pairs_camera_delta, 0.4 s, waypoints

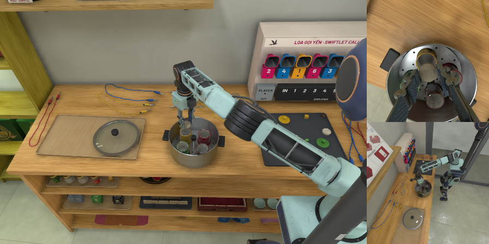R 13 0 1184, 4 67 74, 77 -49 41, 38. Base. Camera 1006, -3 -68 -73

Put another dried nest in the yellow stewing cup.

position x=-3 y=+1 z=+0 rotation rx=+0.0 ry=-0.3 rz=+0.3 grip=-1
